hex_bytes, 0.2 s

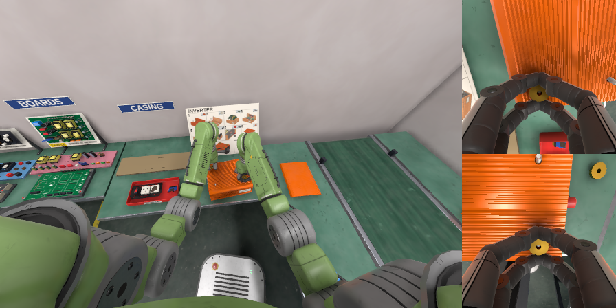R 68 677 385, 0 100 0, 97 0 24, 0, tips 19 -4 145, 18 3 145, -18 3 145, -18 -3 145. L -97 678 448, 0 100 0, 7 0 -100, 0, tips 19 3 145, 18 -4 145, -18 -3 145, -18 5 145. Base. Head 7 52. Camera 1603, 0 79 62, 100 0 0

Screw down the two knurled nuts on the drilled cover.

7FE7F38048007F5D32FF880B82E7E08007D07DE8007CD7DE80082D7DA7F98018007FF7FFD2CFFF7F97D57ED8008447DC80083A7E08007CA7DC800800800800800
